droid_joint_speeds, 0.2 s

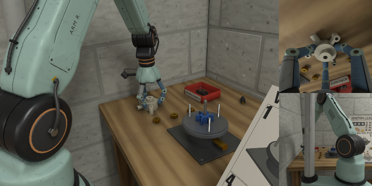R joints -50 27 108 -11 40 18, 288 365 29, 1 0 -100, 76 65 0, 54, tips 0 -36 146, 30 17 146, -30 17 146. Torso joints 264. Base. Camera 119 -375 421, 16 89 -42, 97 -21 -9

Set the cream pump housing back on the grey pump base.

[-0.02, -0.14, -0.01, 0.03, 0.16, -0.02, 0.73, 0.000, 0.000, 0.000, 0.000, 0.000, 0.000, 0.000, 0.000, 0.000, 0.000, 0.000, 0.000, 0.00]
